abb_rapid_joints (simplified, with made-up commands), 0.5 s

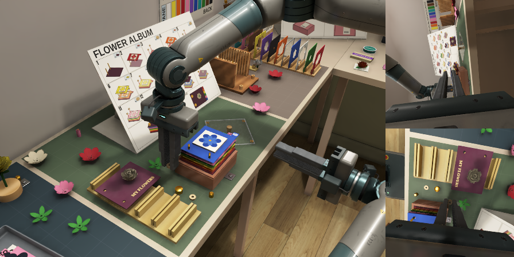R joints 93 7 -112 77 -82 70 -23, 649 23 48, 0 0 -100, 100 2 0, 15. L joints 21 -1 -94 109 -70 -97 -17, 431 -142 80, 100 -7 0, 0 0 -100, 13. Torso joints 697. Base. Camera 252 536 631, 44 -68 -59, -83 -56 2
T_ROB_R: MoveAbsJ [92.8,6.9,-111.8,77.3,-82.2,69.6,-22.7], v10, fine, tool0;
T_ROB_R: g_MoveTo 14.7;
T_ROB_L: MoveAbsJ [20.9,-0.6,-93.9,109.1,-70.5,-96.6,-16.9], v10, fine, tool0;
T_ROB_L: g_MoveTo 13.5;
Set_torso [697.0];
Set_base [0.0,0.0,0.0];

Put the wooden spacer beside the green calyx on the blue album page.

T_ROB_R: MoveAbsJ [100.4,12.4,-110.2,87.1,-78.5,72.7,-20.6], v200, fine, tool0;
T_ROB_R: g_MoveTo 11.9;
T_ROB_L: MoveAbsJ [20.9,-0.6,-93.9,109.1,-70.4,-96.6,-17.0], v10, fine, tool0;
